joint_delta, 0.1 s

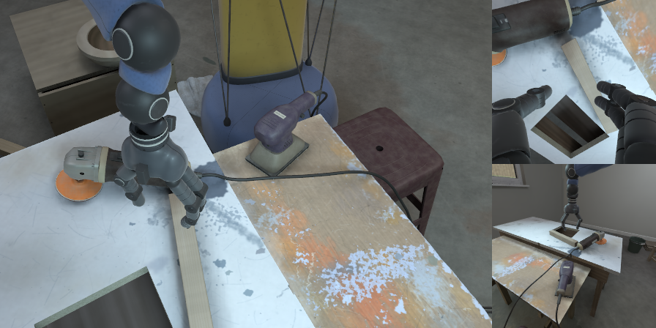R joints 104 41 -125 76 -67 15 66, 898 -452 212, 1 -1 -100, 52 85 0, 79, tips 0 -51 176, 15 50 178, -15 50 179. Torso joints 624. Camera 1474 -424 997, -62 14 -77, 22 98 0

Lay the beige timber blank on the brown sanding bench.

R493468487454508529396501t500500500m500500500
